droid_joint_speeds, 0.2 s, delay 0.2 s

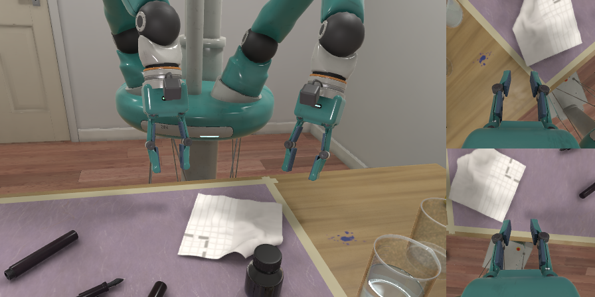R joints -25 49 86 -32 36 24, 593 32 81, 33 14 -93, 39 -92 0, 38. L joints 9 31 97 -11 33 -34, 577 263 82, 31 -18 -93, -50 -87 0, 38. Torso joints 440. Camera 1086 136 364, -89 -3 -45, -6 100 6

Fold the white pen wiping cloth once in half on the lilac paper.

[-0.06, 0.10, 0.14, -0.38, -0.35, 0.28, 0.68, 0.05, 0.15, -0.01, 0.49, -0.15, -0.68, 0.68, 0.000]
